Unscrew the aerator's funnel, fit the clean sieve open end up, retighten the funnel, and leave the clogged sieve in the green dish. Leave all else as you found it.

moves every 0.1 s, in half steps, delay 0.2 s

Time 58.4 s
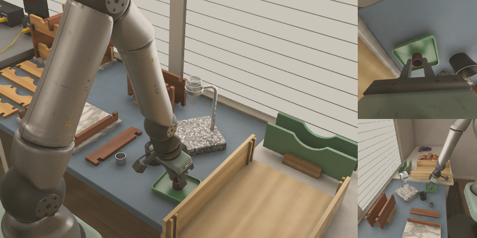C535 R506695462521596519431501572029e469555427

hold
hold
R500490500
R500472500
R485460508500496500500
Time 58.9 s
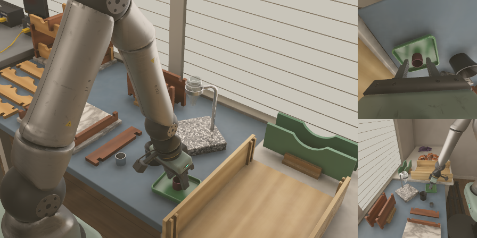C535 R506694462520596519431501572046e469554427

R460458524500486500500
R434470538500476500504
R417486546500472500500
R410498551500470500500
R408502553502468501500
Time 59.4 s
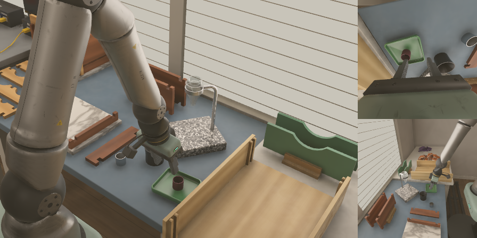C535 R493686469517596522420501561050e457550422

R410502551502468501503
R413502551503468500500
R423500545503474500500
R444500530502480501500
R466500518502488501500
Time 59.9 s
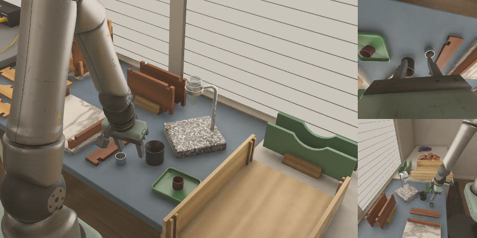C535 R469686483511596527406500535053e449550427

R485502508
R496502502500498500500
hold
hold
R502512501500500500495
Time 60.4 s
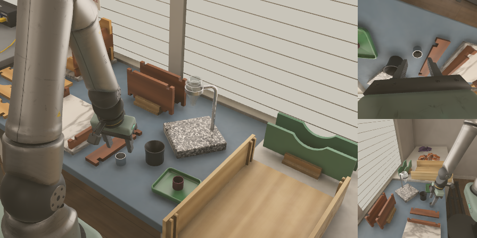C535 R465686486509596528404500530053e448550428

R500524503500500500493
R499530504
R499532502
R500532500
R498526499
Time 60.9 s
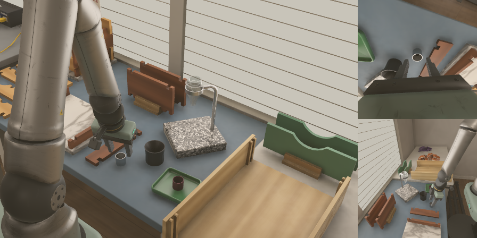C535 R465691486509596528404500529046e449552433

R500514497
R501504498
hold
R500500500500500500460
R500500500500500500460
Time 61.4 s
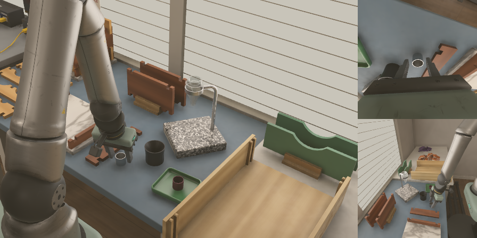C535 R465696486509596528404500530046e450555439

R500500500500500500471
hold
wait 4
R500482500
R502460501
R510438506500502500500
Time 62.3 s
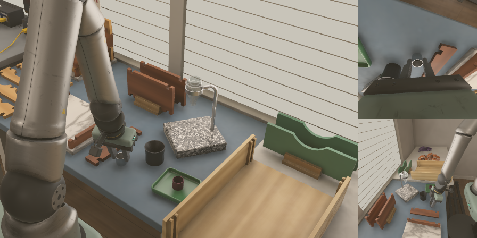C535 R465694486509596528404500530029e449554438

R524426516500504500500
R540420522500506500500
R550422528500508500500
R556424533500510500500
R556424533500510500500
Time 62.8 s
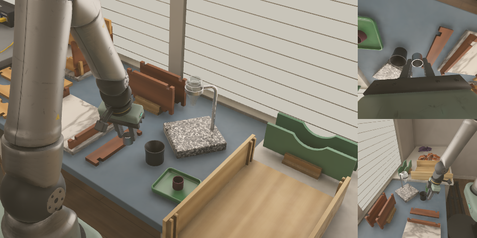C535 R473674491510595528406500534029e449548421

R556424533500510500500
R554424532500510500500
R556424533500510500500
R557422532500510500500
R557424532500510500500
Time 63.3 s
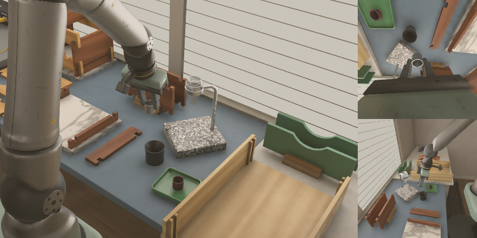C535 R487655499512596527409500542029e449547416

R556426533500510500500
R562436536501510498500
R571448541501510498500
R574472544500510500500
R569498540500508500500e548524542
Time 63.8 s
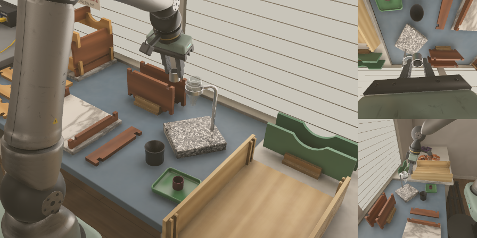C535 R504635508515596526414500551029e452548418

R546520527501506498500
R518530510
R502520504
R500508500
hold
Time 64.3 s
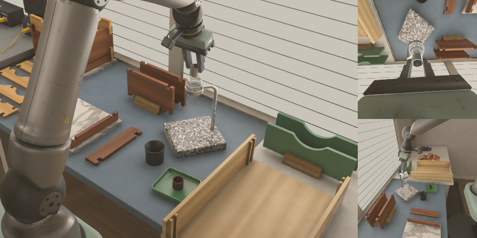C535 R516638515516595525417500555029e461553428

hold
R500508500
R500516500
R500518500
R500516500
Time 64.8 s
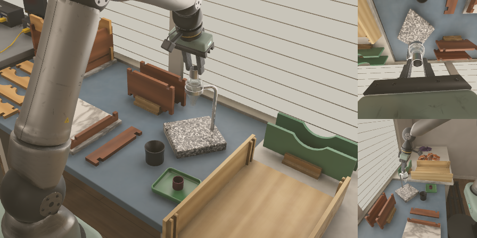C535 R516640515516595525417500555029e462553428

R500516500
R500516500
R500510500
hold
hold
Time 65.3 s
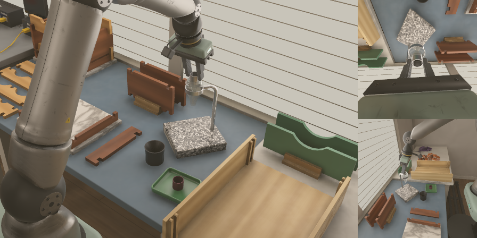C535 R516643515516595525417500555029e462553429

R500502500500500500519
hold
hold
hold
R500488500
R500468500
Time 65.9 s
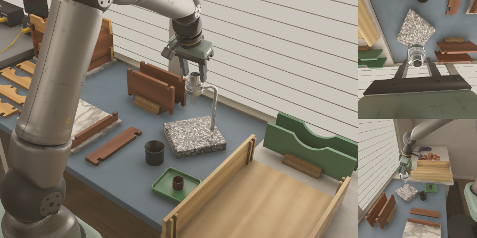C535 R516644515516595525417500555048e462553429

R486462488496488499504
R467470471490470496500
R453484456487458494507
R446496450487454494500
R447506451486452495505
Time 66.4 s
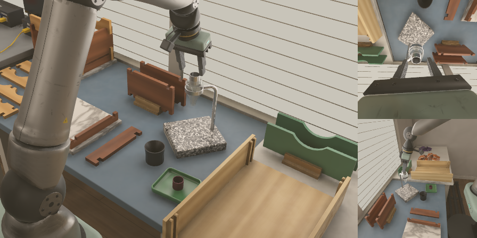C535 R512637512515596523411503546052e459551425

R453516456486450495500
R461528463484450497504
R467540468486450498500
R473552476487450499505
R479562481489450498500
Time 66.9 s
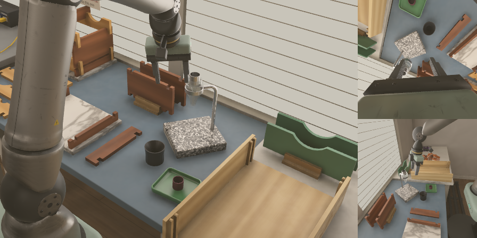C535 R499640500511598516401511500065e453547417

R483570485489448498505
R485572487489448501500
R488574487489450501504
R486572485489450501500
R485570487490450502504
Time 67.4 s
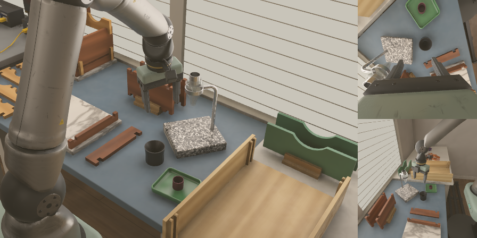C535 R493660494505600508416508447080e459550423

R486570488492452503500
R488560489495458503500
R491544492496468502500
R494526495496480502500
R498510499
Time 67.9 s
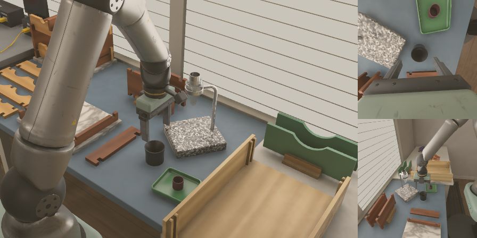C535 R489678491501600501447501415083e468556430

R501502498500500500503
hold
R500500500
hold
hold
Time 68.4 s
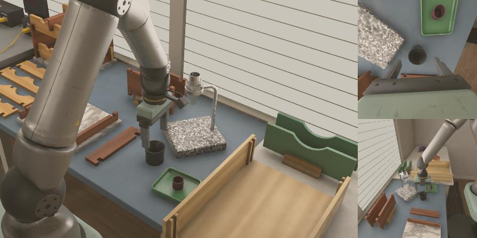C535 R489680490500600500452500412086e469556431

R500520500500500500491
R500542500500500500488
R500556500
R498560499
R500556500
R499544502
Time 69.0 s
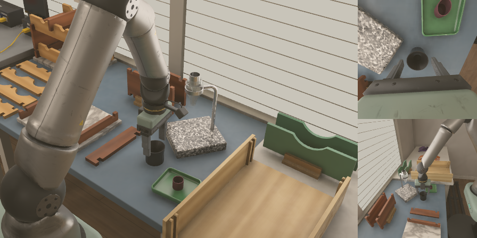C535 R489690490500600500452500412074e472560435

R500524500
hold
hold
R500500500500500500460
R500500500500500500460
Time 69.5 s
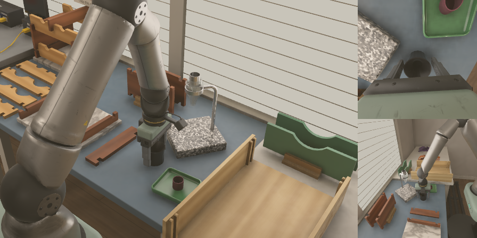C535 R489698490500600500452500412074e475564441

R500500500500500500460
R500500500500500500490
R500500500500500500490
R500500500500500500490
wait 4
R500480500
R500456500500498500500
R503428503500486500500
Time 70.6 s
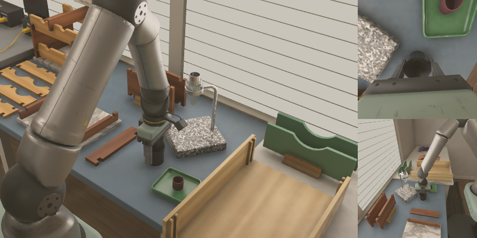C535 R489696490500600500452500412059e475563440

R508410507500474500500
R511404509500462500500
R514404512500452500500
R515404513500446500500
R514402512500446500500
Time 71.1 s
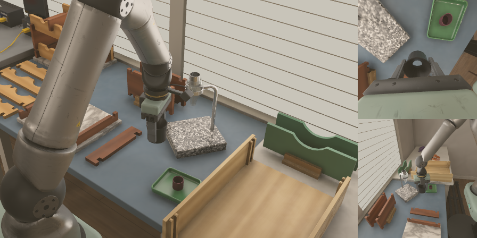C535 R491672492501600500479500402059e469555426

R514404512499448502500
R514406512499448502500
R514406515500446500500
R517410517500446500500
R527424524500448500500
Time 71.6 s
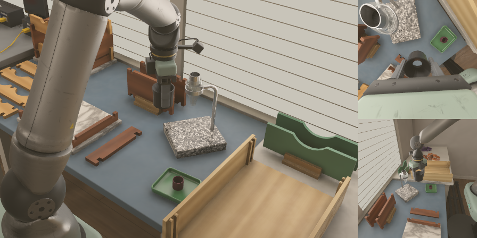C535 R495645496500600500530500405059e465551418

R539442534500448500500
R550464546500448500500
R560482556500448500500
R563494561500450500500
R560504559500454500500
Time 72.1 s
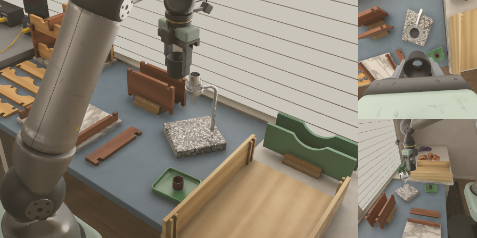C535 R507631506500600500573500432059e475556423

R539520537501470498500
R518532516501488498500
R505522504
hold
R498500499500500500500
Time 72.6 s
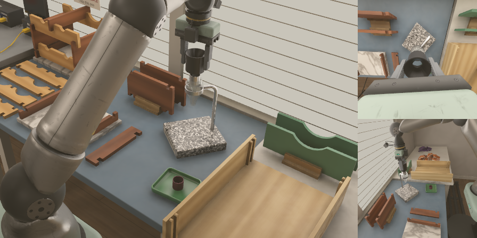C535 R516635515500600500587500451059e484564431

hold
R500502500
R501510498
R501520498
R501524498
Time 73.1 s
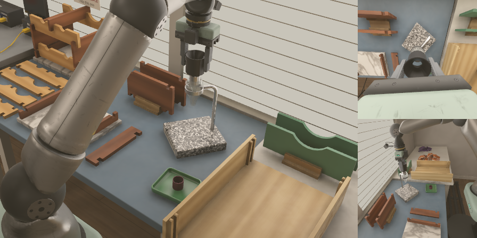C535 R516637515500600500587500451059e484564431

R501522498
R500518500
R500516500
hold
R500502500
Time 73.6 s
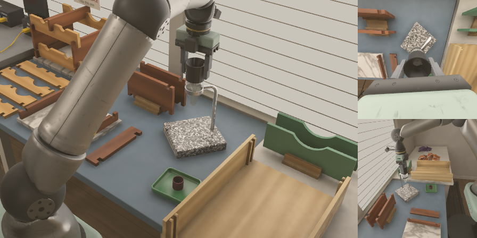C535 R516642515500600500587500451059e486565431

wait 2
R500502500500530500500
R500502500500564500500
R500502500500586500500
R500502500500602500500
R500502500500608500500
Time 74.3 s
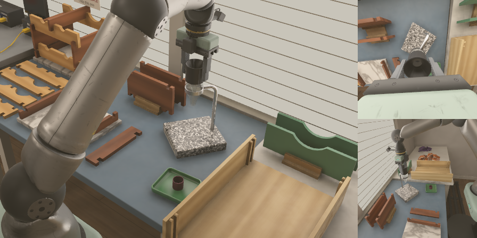C535 R516642515500600500573500432059e484565432

R500502500500608500500
R501502498500608500500
R501502498500608500500
R501502498500608500500
R501502498500608500500
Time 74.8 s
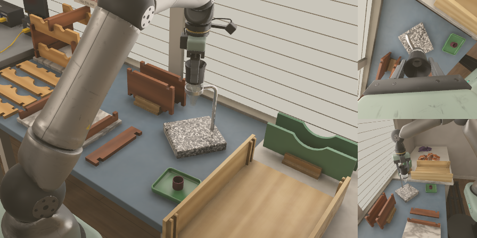C535 R516643515500600500470500405059e477562436

R501502498500608500500
R501502498500608500500
R501502498500608500500
R500502497500608500500
R500502497500610500500
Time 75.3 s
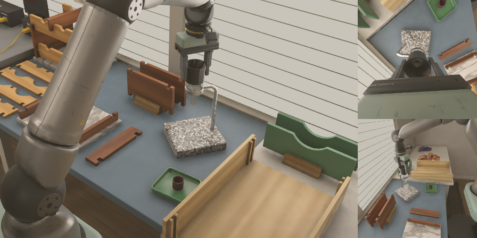C535 R516643515500600500405500467059e473562438

R500502497500608500500
R500502497500608500500
R500502497500608500500
R498502499500608500500
R498502499500608500500
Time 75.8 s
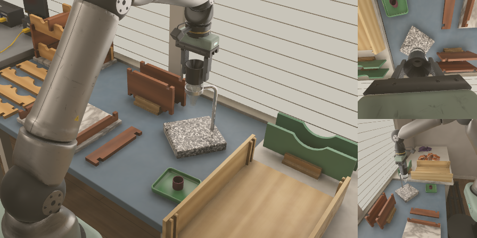C535 R516643515500600500425500566059e467561442

R498502499500608500500
R498502499500608500500
R498502499500608500500
R500502500500608500500
R500502500500608500500
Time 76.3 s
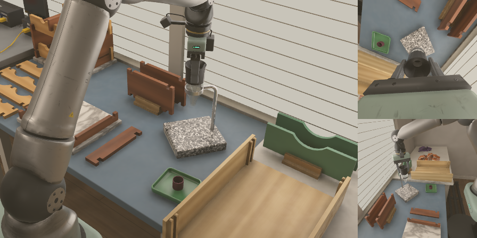C535 R516643515500600500519500598059e463562445

R500502500500608500500
R500502500500608500500
R500502500500608500500
R500502500500608500500
R500502500500606500500
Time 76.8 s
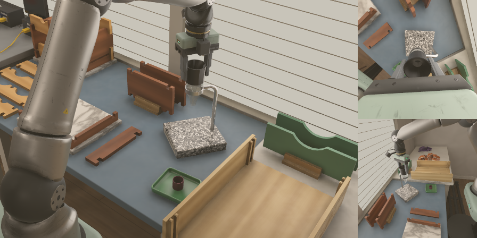C535 R516643515500600500597500523059e457563450

R500502500500594500500
R500502500500574500500
R500502500500542500500
hold
hold
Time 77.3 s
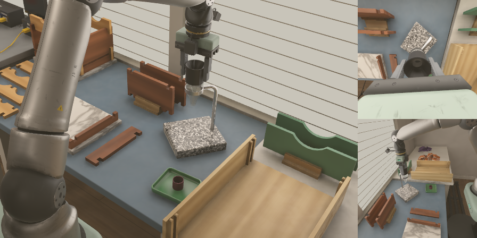C535 R516643515500600500584500445059e453564453

R500502500500500500513
hold
R500500500
hold
R500500500500494500500
